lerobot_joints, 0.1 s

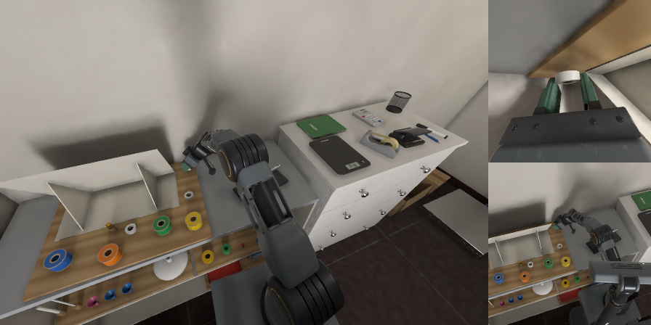R joints -11 52 74 54 38 -84, 670 216 46, 31 58 -75, -84 54 6, 35. Torso joints 488. Base. Camera 18 142 658, 67 -21 -71, -30 -95 0
{"j1.pos": -11.0, "j2.pos": 51.9, "j3.pos": 74.2, "j4.pos": 54.2, "j5.pos": 38.5, "j6.pos": -84.2, "grip.pos": 37, "t1.pos": 487.9, "forward.pos": 0.0, "left.pos": 0.0, "turn_left.pos": 0.0}

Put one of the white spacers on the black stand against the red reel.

{"j1.pos": -9.2, "j2.pos": 49.2, "j3.pos": 77.1, "j4.pos": 51.3, "j5.pos": 39.3, "j6.pos": -75.8, "grip.pos": 32, "t1.pos": 487.9, "forward.pos": 0.2, "left.pos": 0.0, "turn_left.pos": 0.0}
